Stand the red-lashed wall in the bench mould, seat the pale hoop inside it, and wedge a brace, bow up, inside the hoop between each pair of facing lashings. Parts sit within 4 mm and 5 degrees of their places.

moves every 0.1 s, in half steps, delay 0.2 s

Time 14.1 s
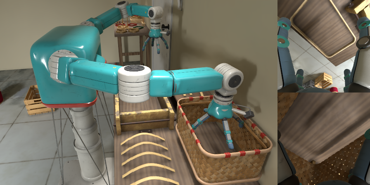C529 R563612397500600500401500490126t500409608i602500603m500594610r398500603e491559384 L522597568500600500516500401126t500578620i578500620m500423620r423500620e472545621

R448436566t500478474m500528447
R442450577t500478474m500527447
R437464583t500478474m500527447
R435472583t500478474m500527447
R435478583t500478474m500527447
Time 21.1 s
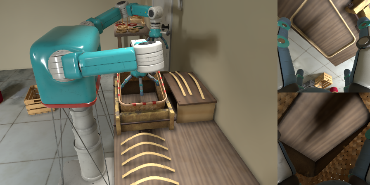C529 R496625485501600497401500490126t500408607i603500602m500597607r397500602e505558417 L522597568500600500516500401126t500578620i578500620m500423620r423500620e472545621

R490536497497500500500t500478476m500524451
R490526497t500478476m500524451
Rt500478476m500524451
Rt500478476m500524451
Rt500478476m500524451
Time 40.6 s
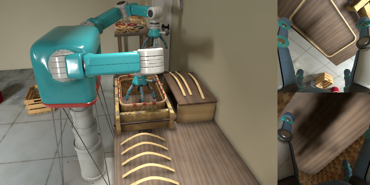C529 R497633486500599488400499490125t500430623i596500608m500569624r404500608e506562423 L520598569500600500514500401126t500578620i578500620m500423620r423500620e470546622

R499396492513492500500t500508500m500489500 L485530506
R503406472503484500500t500506500m500489500 L485534506500502500500
R508422446500472500500t500505500m500489500 L485538506500504500500
R512438421500466500500t500505500m500489500 L488540503
R514450408500466500500t500507500m500489497 L488542503500504500500
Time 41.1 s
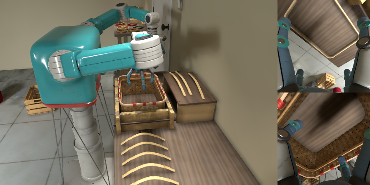C529 R498609480500600500402500478093t500445623i596500608m500551624r404500608e501548407 L517607571500600500511500401126t500578620i578500620m500423620r423500620e469549625

R516460402499468502500t500508500m500489494 L492542504
R516466399499468502500t500508500m500488490 L494544501
R516472399500470500500t500508498m500488490 L497544500
R517476398500470500500t500507496m500489493e433494419 L497544500
R515478396500470500500t500509493m500489497 L498542499
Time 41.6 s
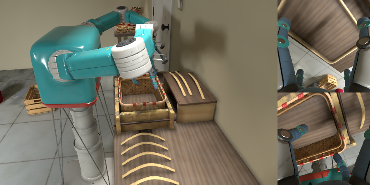C529 R503598453500600500414500450063t500456623i596500608m500533614r404500608e487546382 L515620571500600500509500400126t500578620i578500620m500423620r423500620e469555626

R517480395500468500500t500511490m500489499 L498542499
R517484395500468500500t500512492m500495500 L497538500
R518486396500468500500t500509495m500495500 L499532502
R517492398500466500500t500507498m500496500 L497530500
R516498399500464500500t500505499 L498526499
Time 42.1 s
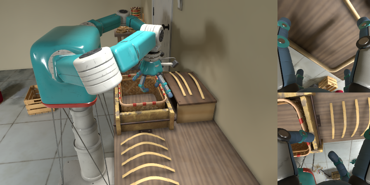C529 R508594424499600500432500427035t500472612i596500608m500521611r404500608e467546364 L515631571500600500509500400126t500578620i578500620m500423620r423500620e471560626

R513506412498466499500t500505500 L498520499
R509510434498472499500t500507500 L499516502
R506512459500478500500t500504498i499500501m500496497r501500501 L499512502
R503512480500484500500t500501500i501500500m500499500r499500500 L500508500
R500508493t500501499i500500501m500497499r500500501 L498504499
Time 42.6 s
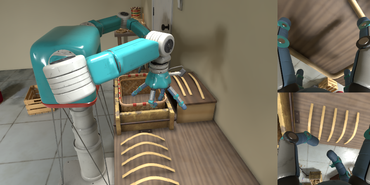C529 R512596404499600500455500411023t500481611i596500608m500517611r404500608e455547358 L515638571500600500509500400126t500578620i578500620m500423620r423500620e471563626

Rt500506497i497500503m500491495r503500503
R498498499500498500500t500500501i499500500m500501500r501500500
Rt500500502i501500499m500504502r499500499
Rt500499502m500506503
R499496502i503500497r497500497
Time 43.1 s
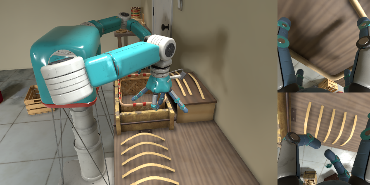C529 R512598402499600500459500409018t500483611i594500610m500514609r406500610e455548358 L515639571500600500509500400126t500578620i578500620m500423620r423500620e471564625

L500506500
L500520500e508504493
Ri502500498r498500498 L498538499e506518495
L498552499e506530495
L498550499e506528495
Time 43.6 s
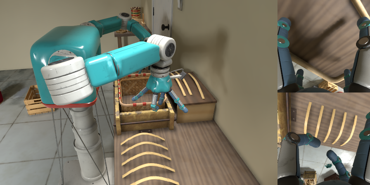C529 R512597402499600500458500409021t500483611i594500610m500517611r406500610e455547358 L515643571500600500509500400126t500578620i578500620m500423620r423500620e472566625

L498536499t500501499i501500499m500498499r498500499e508518493
L497520500t500509493i510500493m500490493r490500493e501514498
L500506500t500517486i519500487m500481487r481500487e501506498
L499502502t500523483i525500481m500475481r475500481
L498502499t500518486i520500484m500480483r481500484
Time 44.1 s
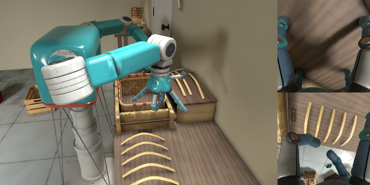C529 R512597403499600500458500409021t500483611i594500611m500517611r406500611e455547358 L515652571500600500509500400126t500587614i586500615m500414615r414500615e474571624

Lt500519483m500478479r489500489
Lt500521478m500474474
Lt500523475m500472469
Lt500525472m500470463
Lt500526470m500469459
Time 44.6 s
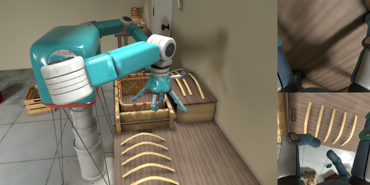C529 R512597403499600500459500409021t500483611i594500611m500517611r406500611e455547358 L515653571500600501509501400126t500588613i603500601m500414617r397500601e474571623

Lt500527470m500468457
Lt500528469m500467454
Lt500528468m500466450
Lt500528467m500465448
Lt500529467m500465445
L499496502t500530467m500465443
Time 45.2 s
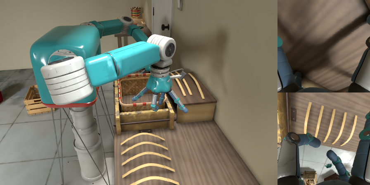C529 R512597403499600500459500409021t500483611i594500611m500517611r406500611e455547358 L515653571500600501509501400126t500587609i602500602m500414616r397500601e474571623

L499482502t500530466m500465441
R497494500 L499462502t500530466m500465442
R497492500 L500438500t500531465m500465442
R498490499501498498500 L498418499t500531465m500466442
R500490500 L500402497500504500500t500531465m500466442
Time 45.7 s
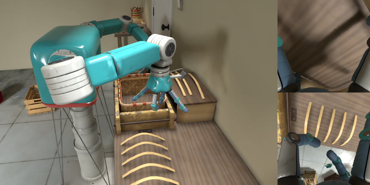C529 R512597403499600500459500409021t500483611i594500611m500517611r406500611e455547358 L516643571500600500509500400126t500585609i602500602m500412615r397500601e473567624

R498490499500496500500 L497394490500512500500t500532466m500466443
R497490500 L494398478500522500500t500532466m500466443
R499490502500496500500 L491406466500530500500t500532466m500467443
R500490500500496500500 L487420450500534500500t500532466m500466443e516462475
R498492499498496499500 L485434436500536500500t500532466m500466443e526468465
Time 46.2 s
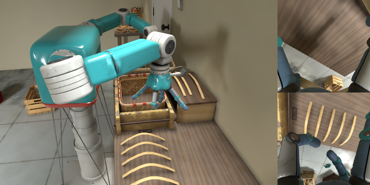C529 R512595403499600500462500408021t500483611i594500611m500517611r406500611e455547358 L514617565501600500490500400126t500585608i602500602m500412614r397500601e471555624

R498494499498496499500 L483448430500536500500t500532466m500466443e530474460
R497492500500494500500e497492500 L483458427500536500500t500532466m500466443e534482455
R499494502502494501500 L481466423500536500500t500532466m500466443
R500494500500494500500 L480472420500536500500t500532466m500466443
R498498499500494500500 L480480417500536500500t500532466m500466443
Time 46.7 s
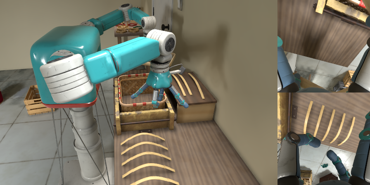C529 R512593403500600500466500406021t500483611i594500611m500517611r406500611e455546358 L510606547501600500460500408126t500585608i602500602m500412614r397500601e480548613

R498498499500494500500 L481484416500536500500t500532466m500466443
R497500500500494500500 L478490416500536500500t500532466m500466443
R497500500500494500500 L478494416499536502500t500532466m500466443
R497502500501496498500 L479498414497536500500t500532466m500466443
R498502499501496498500 L480502417498536499500t500532466m500466443e524498425
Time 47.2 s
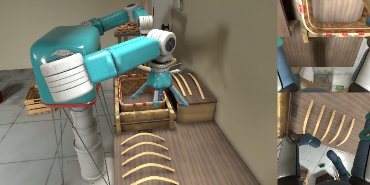C529 R512594403499600500471500404021t500483611i594500611m500517611r406500611e455546358 L505603524500600500431500427126t500585608i602500602m500412614r397500601e490548595

R498502499500496500500 L479504419498536499500t500532466m500466443
R498504499500496500500 L480510420500536500500t500532467m500466443
R499504502500496500500 L482514424500536500500t500532467m500466443
R499504502500496500500 L481518428500534500500t500531467m500466443
R497504500 L481524433498536499500t500531466m500466443
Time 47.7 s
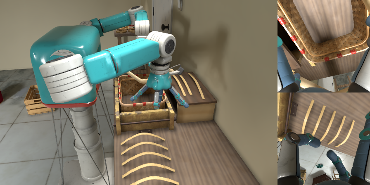C529 R512595403500600500475500403021t500483611i594500611m500517611r406500611e455546358 L500606502500600500411500455126t500585609i603500602m500412615r396500601e496549574

R498504499500498500500 L485530441498536499500t500531467m500466443
R498504499500498500500 L488532456500532500500t500531467m500466443
R499504502500498500500 L491530468500526500500t500531467m500466443
L493524482498518499500t500531467m500466443
R497500500 L496516492498512499500t500531467m500466443
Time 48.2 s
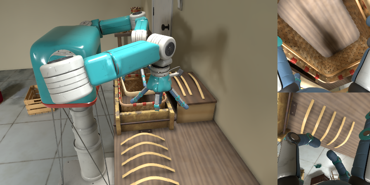C529 R512597403500600500477500403021t500483611i594500611m500517611r406500611e455547358 L496614487500600500401500485126t500585608i603500602m500412615r396500601e497555560

Lt500531467m500466443
R498498499 L498500499t500531467m500466443
Lt500531467m500466443
Lt500531467m500466443
Lt500531467m500466443
Lt500531467m500466443
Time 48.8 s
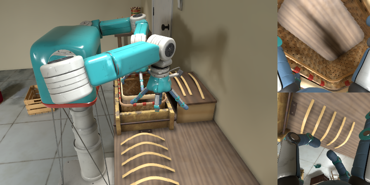C529 R512597403500600500477500403021t500483611i594500611m500517611r406500611e455547358 L496617486500600500401500490126t500585609i603500601m500412615r396500600e497557559

Lt500531467m500466443
Lt500531467m500466443
Lt500531467m500466443
Lt500531467m500466443
Lt500531467m500466443
Lt500531467m500466443
Lt500531467m500466443
Lt500531467m500466443
Lt500531467m500466443
Lt500531467m500466442
Lt500531467m500466442
Lt500531467m500466442
Lt500531468m500466443
Lm500466443
Lt500531468m500466443
Lm500466443
Lt500530468m500466443
Lt500530468m500466443
Lt500530468m500466443
Lt500530468m500466443
Lt500530468m500466443
Lt500530468m500466443
Lt500530468m500466443
Lt500530468m500466443
Lt500530468m500466443
Lt500530468m500466443
Lt500530468m500466443
Lt500530468m500466443
Lt500530468m500466443
Lt500530468m500466443
Lt500530468m500466443
Lt500530468m500466443
Lt500530468m500466443
Lt500530468m500466442
Lt500530468m500466442
Lt500530468m500466442
Lt500530468m500466442
Lt500530468m500466442
Lt500530468m500466442
Lt500530468m500466442
Lt500530468m500466442
Lt500530468m500466442
Lt500530468m500466442
L496504499501500498500t500530468m500466442
L494512498t500530468m500466442
L495516496501500498500t500530468m500466442
L497516498t500530468m500466442
L497514500t500530468m500466442
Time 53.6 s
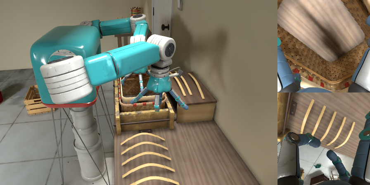C529 R512597403500600500477500403021t500483611i594500611m500517611r406500611e455547358 L495619486501600500401501490126t500586609i604500600m500412615r396500600e497558558

L499512502t500530468m500466442
L499508502t500530468m500466442
Lt500530468m500466442
Lt500530468m500466442
Lt500530469m500466443
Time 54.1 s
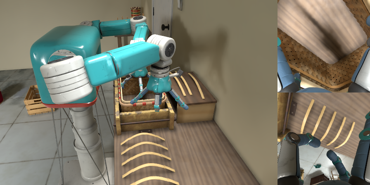C529 R512597403500600500477500403021t500483611i594500611m500517611r406500611e455547358 L495622486501600501401501490126t500586609i604500600m500412615r396500600e497559558

Lt500530469m500466443
Lt500530469m500466443
L498502499m500466442
L498506499t500529468m500465442
L500508500t500529468m500465442
L500508500t500530469m500466443
Lm500466443
